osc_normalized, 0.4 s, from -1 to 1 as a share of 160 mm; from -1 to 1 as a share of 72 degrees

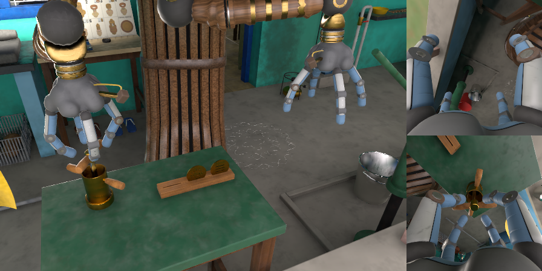R 632 -217 179, 0 0 -100, 47 -88 0, 60, tips 0 -40 178, 40 0 178, 0 39 178, -39 1 178. L 446 418 184, 13 6 -99, 1 -100 -6, 195, tips 0 110 179, 110 0 179, 0 -110 179, -110 0 179. Base. Camera 1266 27 609, -84 4 -54, 4 100 1

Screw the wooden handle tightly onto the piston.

[0.007, -0.001, 0.068, 0.002, -0.002, 0.420, 0.29, 0.000, 0.000, 0.000, -0.006, -0.006, 0.000, 0.000, 0.000, 0.000, 0.009, 0.001, -0.004, 0.000, 0.000, 0.000, 0.000, 0.000, 0.000, -1.00, 0.000, 0.000, 0.000, 0.000, 0.000, 0.000, 0.000, 0.000, 0.000, 0.000, 0.000, 0.000, 0.000, 0.000, 0.000]
